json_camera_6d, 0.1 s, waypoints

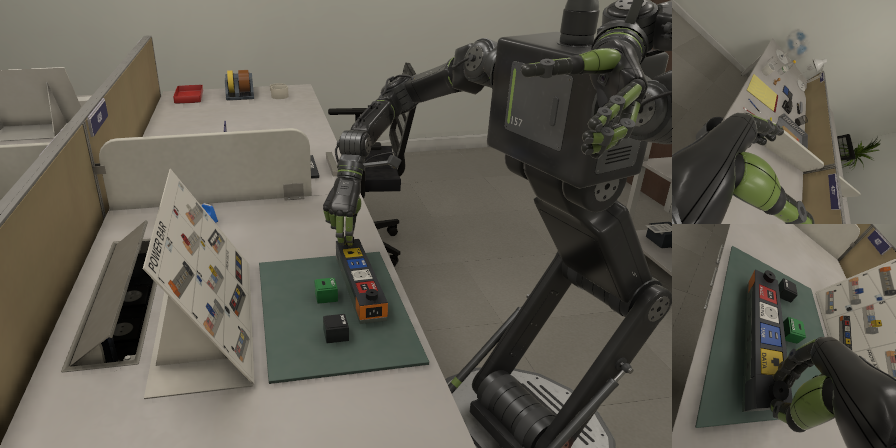R 30 31 1383, 2 89 46, -31 44 -84, 19, tips 13 30 124, 23 64 125, 7 63 125, -10 42 56, -22 42 51. L 257 -144 658, -92 30 -26, -40 -69 61, 96, tips 15 12 123, 21 -106 124, 4 -106 125, -13 -107 122, -28 -104 102. Base. Camera 734, -1 -89 -46
{"right": {"position": [0.030, 0.031, 1.383], "rotation": [0.951, 0.129, -0.282, -0.309, 0.442, -0.842], "gripper": 0.019, "thumb": [0.013, 0.030, 0.124], "index": [0.023, 0.064, 0.125], "middle": [0.007, 0.063, 0.125], "ring": [-0.010, 0.042, 0.056], "little": [-0.022, 0.042, 0.051]}, "left": {"position": [0.257, -0.144, 0.658], "rotation": [-0.007, -0.664, -0.748, -0.395, -0.685, 0.612], "gripper": 0.096, "thumb": [0.015, 0.012, 0.123], "index": [0.021, -0.106, 0.124], "middle": [0.004, -0.106, 0.125], "ring": [-0.013, -0.107, 0.122], "little": [-0.028, -0.104, 0.102]}, "base": [0.000, 0.000, 0.000]}

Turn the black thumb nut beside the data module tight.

{"right": {"position": [0.031, 0.031, 1.382], "rotation": [0.951, 0.130, -0.280, -0.309, 0.442, -0.842], "gripper": 0.004, "thumb": [0.018, 0.043, 0.120], "index": [0.022, 0.057, 0.123], "middle": [0.006, 0.060, 0.123], "ring": [-0.010, 0.042, 0.056], "little": [-0.021, 0.042, 0.051]}, "left": {"position": [0.257, -0.144, 0.658], "rotation": [-0.006, -0.664, -0.748, -0.395, -0.686, 0.612], "gripper": 0.096, "thumb": [0.015, 0.012, 0.123], "index": [0.021, -0.106, 0.124], "middle": [0.004, -0.106, 0.125], "ring": [-0.013, -0.107, 0.122], "little": [-0.028, -0.104, 0.102]}, "base": [0.000, 0.001, 0.000]}
